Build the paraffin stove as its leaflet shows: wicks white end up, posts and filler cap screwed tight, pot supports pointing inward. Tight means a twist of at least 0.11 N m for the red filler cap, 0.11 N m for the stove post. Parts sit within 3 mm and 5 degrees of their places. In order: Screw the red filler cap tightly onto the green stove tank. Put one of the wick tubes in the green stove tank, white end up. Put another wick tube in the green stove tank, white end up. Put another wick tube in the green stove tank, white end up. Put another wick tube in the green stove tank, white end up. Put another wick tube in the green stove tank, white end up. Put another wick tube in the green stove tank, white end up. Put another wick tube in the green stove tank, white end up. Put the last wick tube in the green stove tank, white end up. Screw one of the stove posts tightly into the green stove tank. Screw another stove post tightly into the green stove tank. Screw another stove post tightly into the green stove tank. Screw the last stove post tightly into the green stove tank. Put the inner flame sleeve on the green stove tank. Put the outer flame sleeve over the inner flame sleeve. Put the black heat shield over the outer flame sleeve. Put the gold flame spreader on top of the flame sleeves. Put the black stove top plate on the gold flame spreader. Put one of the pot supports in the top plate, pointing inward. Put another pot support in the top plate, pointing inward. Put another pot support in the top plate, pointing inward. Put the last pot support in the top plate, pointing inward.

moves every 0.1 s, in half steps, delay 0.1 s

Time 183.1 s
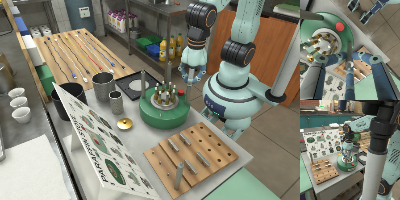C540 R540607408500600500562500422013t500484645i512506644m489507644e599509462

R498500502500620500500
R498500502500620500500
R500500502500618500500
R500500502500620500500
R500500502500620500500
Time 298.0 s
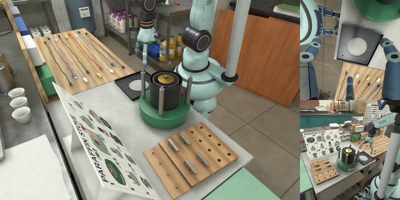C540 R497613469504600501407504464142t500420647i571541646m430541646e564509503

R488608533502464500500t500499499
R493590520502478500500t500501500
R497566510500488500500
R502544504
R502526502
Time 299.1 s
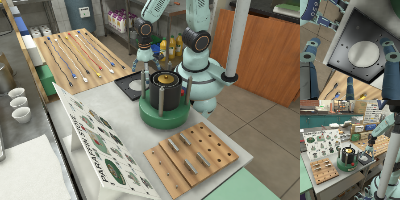C540 R495639475505600503418505443142t500418647i571541647m429541646e545511494

Rt500486492i512507493m488507493
Rt500478485i519511486m481511487
Rt500479484i520512485m480512485
Rt500487488i514508488m486508488
Rt500494494
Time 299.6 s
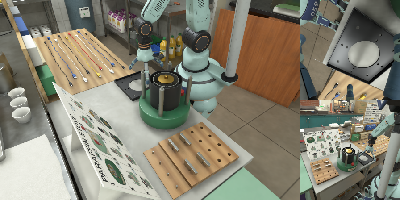C540 R495639475505600503418505443142t500394631i592553633m408553633e545511494

hold
hold
R498514500t500506505i497498501m506497504
R498530500t500501501i501501498m502499502
R498536500t500505503i496498502m506496505
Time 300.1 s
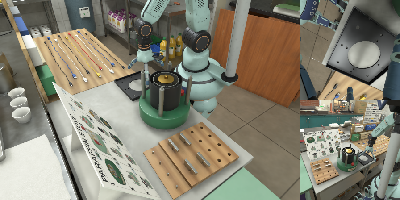C540 R495641475505600503418506443142t500394630i591552634m408553631e544511493

R498532500500500502500t500506505i495497502m505497503
R500526500i499499500m504498502
R502522500i499499500m503498502
hold
R500504500t500506503i492496505m509495506
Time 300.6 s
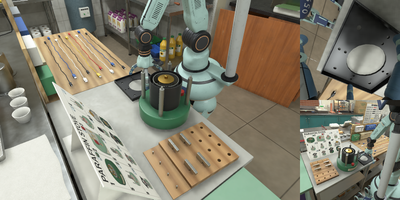C540 R495649475504600503418505443142t500400635i588550635m413550635e537514490

Rt500501501i498499501m501500501
Rt500505503i495498503m506497503
Rt500498500i502501499m497502498
R500504500t500498499
R500510500
R500512500t500499499
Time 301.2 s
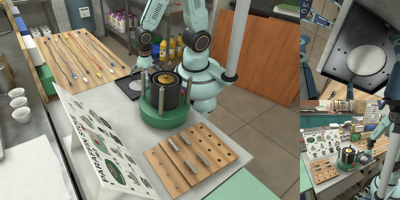C540 R495650475504600503418505443142t500401636i585549636m415549636e536514490

R500512500
R500510500
R500510498
R500512500
R500512500
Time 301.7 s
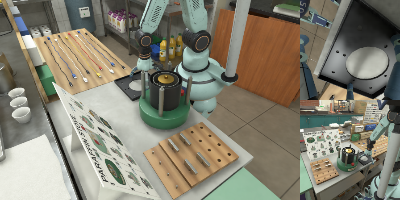C540 R495653475504600503418505443142t500401636i586549636m414550636e533515489

R500500500
Ri499500500
Rm501499500
R500500500
hold
hold
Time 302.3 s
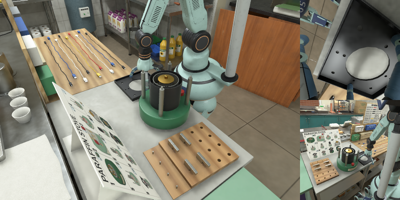C540 R495653475504600503418505443142t500401636i586550635m415549635e533515489

Rt500495496i504502497m496502497
Rt500490491i511506492m488506492
R500502500t500491492m488507491
Ri507504495m491505493
Ri509503493m490503492
R498502500i510502492m489503491
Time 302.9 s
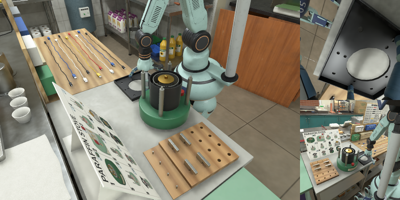C540 R495653475504600502418505443142t500391627i588554634m411554634e533515489

Ri511503491m488503490
Ri513503490m486503489
Ri514503488m485503487
Ri515503487m484503486
Ri517503484m483504484
Ri518503482m481504482
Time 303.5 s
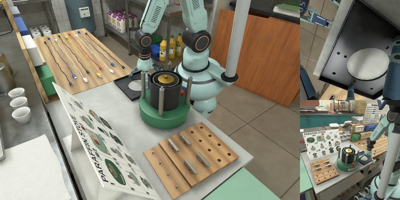C540 R495653475504600502418504443142t500391627i588554635m412554635e533515489

R500504500i519504481m480504480
Ri520504479m479504479
Ri521504477m478504477
R500502500i522504475m477505475
R500490500i522504474m476505474
R500474500i522503475m476505472
R500450498i520502476m475505470
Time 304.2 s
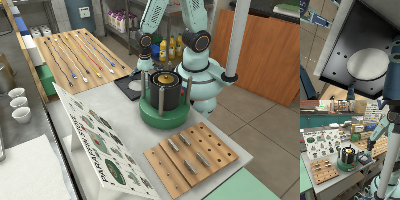C540 R495652475504600502418505443142t500391627i588555635m412555635e534515489

R498430498i520501477m476504472
R498410500i520501477m477503473
R498398500i521500476m478502474
R500392496500502498500i521501476m479501476
R503390492i522501475m480501476
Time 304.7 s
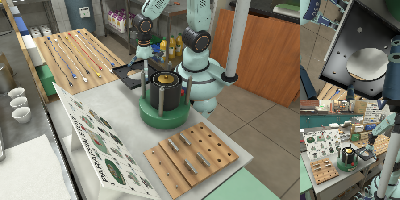C540 R495632475504600503418505443142t500391627i587553637m411553635e551510496

R507390484502502498500i521502475m480501477
R512394477i521502475m480502476
R519404463i521503475m480503475
R526410450500502498500i521503475m479503475
R535424434i521503475m479503475
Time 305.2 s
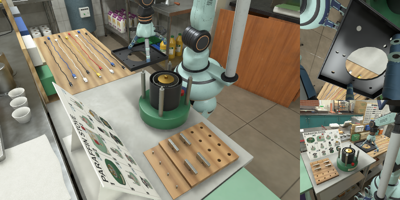C540 R497604470505600504417506444142t500391627i588550637m412550637e566509504

R543440423500502498500i521503475m479503475
R550460413i520503475m479504475
R553478407i520504475m479504475
R553490403498502498500i520504475m479504475
R553498403498502498500i520504475m479504475
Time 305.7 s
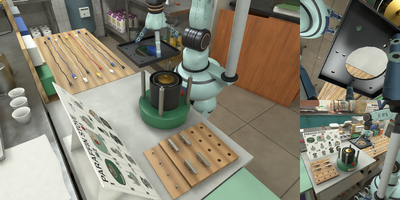C540 R509590449505600505416507446142t500391627i588550637m412550637e562509510

R555504406i520504475m479504475
R552508409498500498500i520504475m480504475
R545512423i520504475m480504475
R534516440i520504475m480505475
R523518463i520504475m480505475
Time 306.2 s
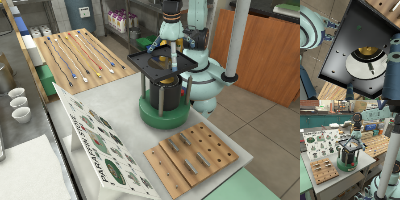C540 R524591424507600506416509446142t500391627i588550637m412550637e550510499

R511516481i520504475m480505475
R505510492i520504475m480504475
Ri520505475m480504475
Ri520505475m480504475
Ri520505475m480504475
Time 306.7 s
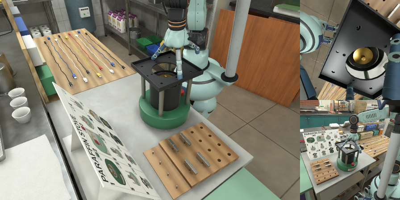C540 R526594420507600505416509446142t500391627i588550637m412550637e549510497

Ri520505475m480504475
R502502500500502502500i520505475m480504475
R504506500i520505475m480504475
R504508502498502502500i520505475m480504475
R504508502i520505475m480504475
R502508502i520505475m480504475
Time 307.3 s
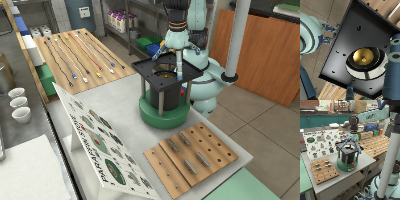C540 R527596420507600504415508448142t500391627i588551637m412550637e549510497

R502508500i520505475m480504475
R500508500i520504475m480505475
R500508500i520504475m480505475
R500508500i520504475m480505475
R500508500i520505475m480504475
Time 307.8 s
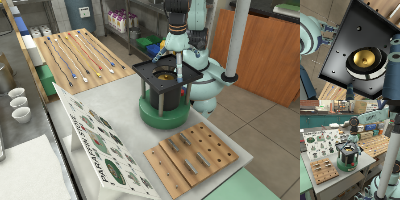C540 R527598420507600504415508448142t500391627i588551637m412551637e549510497

R500508500i520505475m480504475
R500508500i520505475m480504475
Ri520504475m480504475
Ri520504475m480504475
Ri520505475m480505475
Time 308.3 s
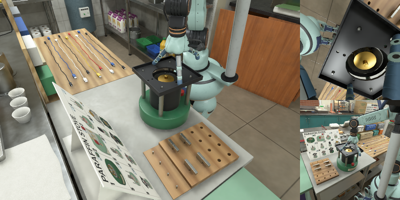C540 R527601420507600504415508447142t500391627i588551637m412551637e549510496

Ri520505475m480505475
Rt500509508i505499492m495499492
R500498500t500512511i498498499m502498499
R500496500t500512509i496498500m504498500
Rt500507505i497500502m503500502
R500494500i495498504m505498504
R500488500t500504502i494497504m506497504
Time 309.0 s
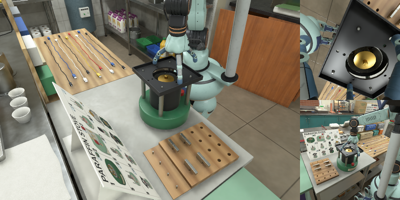C540 R527600420506600504415507448142t500405638i586549636m414549636e549510496

R500476498500492500500t500500501i497499502m503499502
R501454490498470500500t500499500
R502440478496444500500
R503440464494422500500
R503450454494408500500
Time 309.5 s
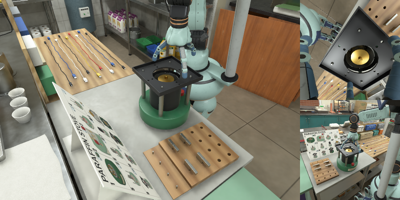C540 R527589417505600503435506425142t500405639i582548639m418548639e549510496

R504460448494404502500
R504468444494404502500
R504476440496404502500
R504488438496408502500
R504510446496422502500
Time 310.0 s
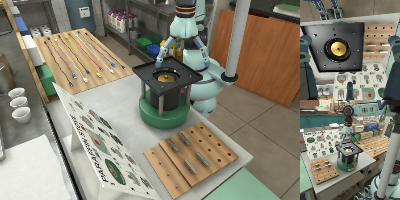C540 R528580404502600502509502400142t500405639i582548639m418548639e547512487

R503526460498442502500
R501528480498470500500
R500520494t500510506i493495506m507496506
R500510500t500514508i490494508m510494508
Rt500513506i489493507m511493507
